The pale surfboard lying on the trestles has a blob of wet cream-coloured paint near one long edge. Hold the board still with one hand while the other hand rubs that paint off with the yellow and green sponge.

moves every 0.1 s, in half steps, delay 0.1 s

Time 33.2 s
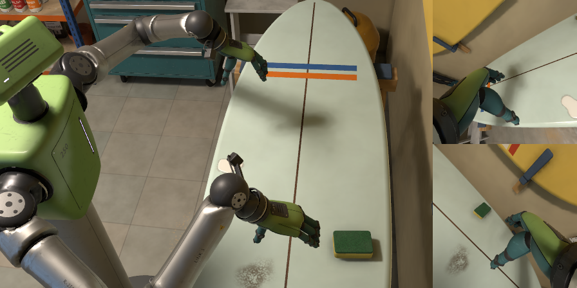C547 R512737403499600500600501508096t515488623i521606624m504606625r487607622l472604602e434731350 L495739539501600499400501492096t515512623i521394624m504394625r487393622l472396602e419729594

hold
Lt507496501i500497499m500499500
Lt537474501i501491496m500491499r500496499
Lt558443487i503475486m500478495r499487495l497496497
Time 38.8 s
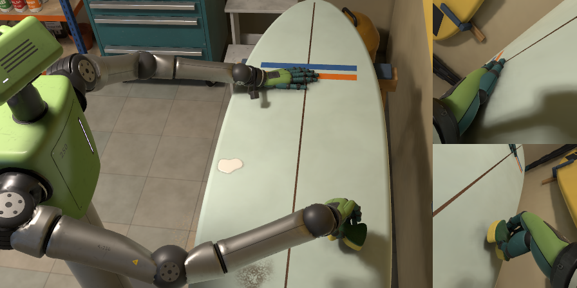C547 R550780434539592492520500598018t519533622i520566625m504566624r487565622l472565609e450738387 L538810594545589506412546487030t556396574i527356596m504346601r482355597l460377586e413756584

R435498586501486502500t497504500i500493499 Ll500499499
R437502585501486502500t497505499m500496499 Ll499499498
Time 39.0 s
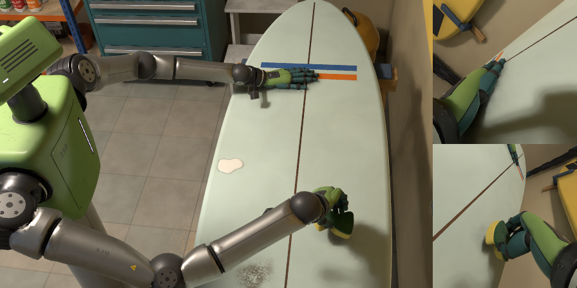C547 R542779443539592493516500599024t518526624i521566625m504565625r487562623l472561609e448741385 L538810594545589507412546487030t556396575i527356596m504346602r482355597l460377586e413756584

R435502584501488502500t497507499i500494499m500496500r500496499l500499500 Lt500501501i499505505
R435502584500488500500t498507499m500497500 Ll500499498
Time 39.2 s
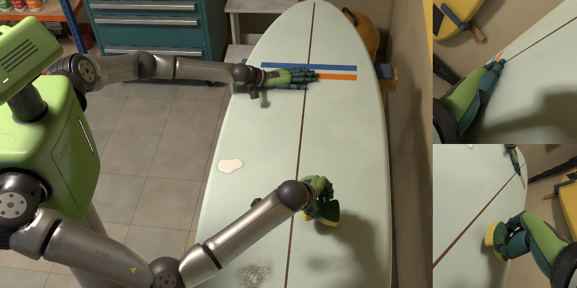C547 R535779452539592496510500599028t518522625i521566626m504564625r488561622l472560609e447744385 L538810594545589506412546487030t556396575i527356597m505346602r482355598l460377585e413756584

R433502587500486500500t498507499i500495499 Li499504504l500499499
R435500586501486502500l500499500 Lt500500501i499502501
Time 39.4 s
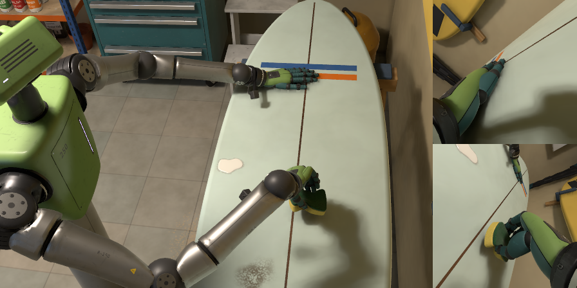C547 R526779463540592498505500600031t517519625i521566626m504564626r487560622l472559609e446748387 L538809594545589506412546487030t555396575i527357597m505346602r482355598l460378586e413756584

R435500584499488503500r500497499 Lt502501501
R435502586498488501500t498509499e502506528 Lt500501501l500498497
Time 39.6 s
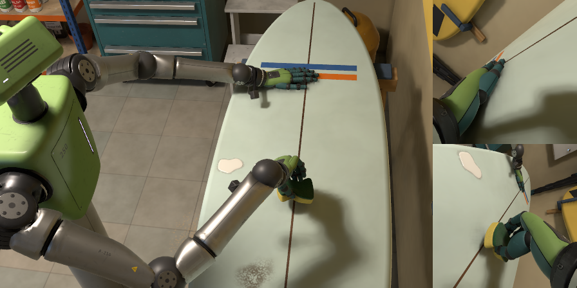C547 R518779473539592500500500600032t517518625i521566626m504564626r487560622l472559609e446749390 L538810594545589506412546487029t555396575i526356596m504346602r482355598l460377585e413756584

R437502585500486500500 Lt500501501r501503504
R435500584501486502500t498509499 Li500501502l500499498
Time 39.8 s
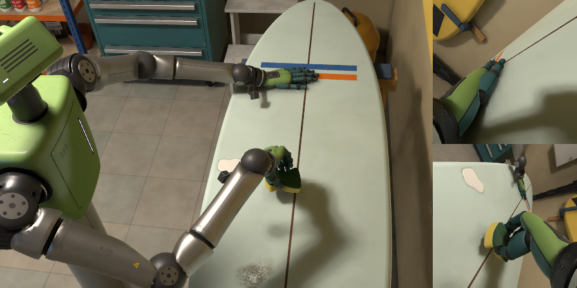C547 R512779480539592501496501600032t517518625i521566626m504564626r487560622l472558609e446749391 L538810594545589507412546487029t555396574i526357596m504346602r482355598l460376585e413756584

R434502585501488502500 Lt500500501r500502503
R435502584500488500500 Lm500504505l499499498
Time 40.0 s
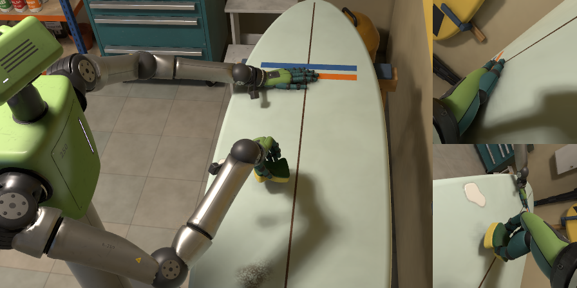C547 R505779489539592503491501600033t517517626i521566626m504564626r487559622l472558609e446750395 L538810594545589506412546487030t555396574i527356596m505346602r483355598l460377585e413756584

R437502585500486500500e504500545 Lt501501501i500503503r500504503l500500499
R437500585500486500500e515476541 Lr500503503l500500499
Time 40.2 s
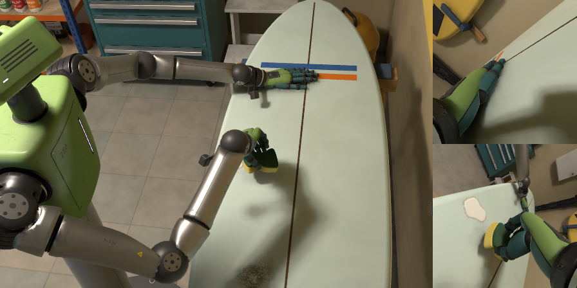C547 R498779498539592505486501599033t517517626i521566626m504564626r487559622l472558609e446751400 L538810594545589507412546487030t555396574i526356596m504346602r482355598l460377586e413756584

R435500584501488502500e523454535 Lm500503503r500504503
R437506585501488502500e525444538 Li500503503r499502502l499499498
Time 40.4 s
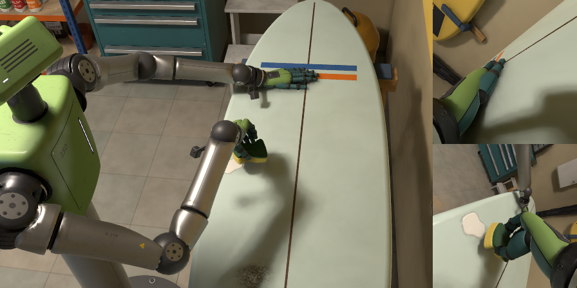C547 R490779508539592507481501598033t517517626i521566626m504564626r487559622l472558609e448749405 L538809594546589507412546487029t556396575i527357597m505347602r483356598l461378587e413756584

R439518581500488500500e521446546 Li499503504r499502501l499499497
R454536561500492500500e513460537 Lm499504503r499502501l499499497
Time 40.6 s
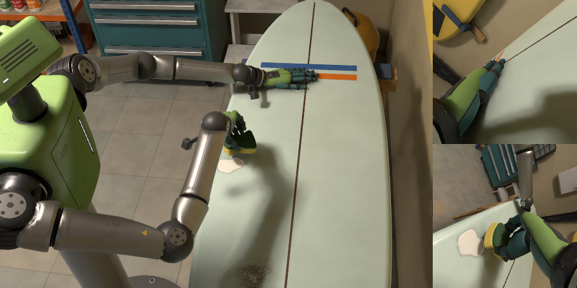C547 R483780517538592509477501597033t517517626i521566626m504564626r487559622l472558609e450743410 L538809594546589507412546487029t556396575i527357597m505347602r483356599l461378587e413756584

R473552535501496502500e502490525 Lr499502500l499499496
R492548513 Li500502503m499503503r499501499
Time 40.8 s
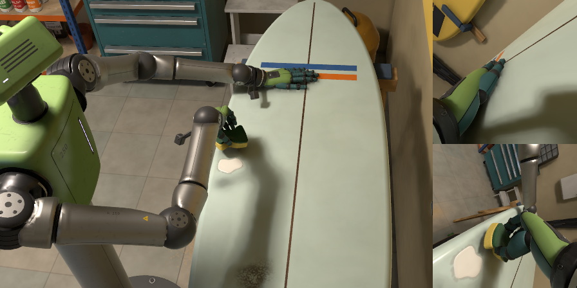C547 R477783524538592510473501596033t517517626i521566626m504564626r487559622l472558609e452738414 L538809594546589507412546487029t555396575i527357597m505347602r483356599l460378587e413756584

R498534504 Lr499501499l500499497
R501520502 Li500502502r499502500l500500501
